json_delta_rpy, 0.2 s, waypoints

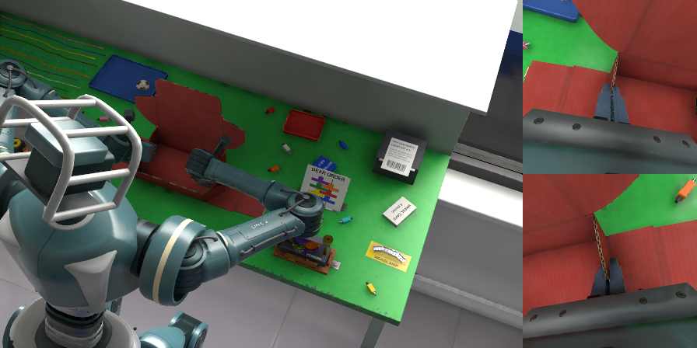R 463 -114 18, 48 1 -88, 2 -100 0, 2. L 457 95 54, 68 0 -73, 0 -100 0, 2. Base. Camera -507 -585 1511, 55 20 -81, 38 -93 3

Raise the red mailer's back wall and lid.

{"right": {"position": {"x": 0.5, "y": -1.6, "z": -5.9}, "rotation": {"roll": -0.1, "pitch": 0.0, "yaw": 0.3}, "grip": 0.00}, "left": {"position": {"x": 0.5, "y": -1.1, "z": -2.8}, "rotation": {"roll": 0.0, "pitch": 0.5, "yaw": -0.4}, "grip": 0.14}}
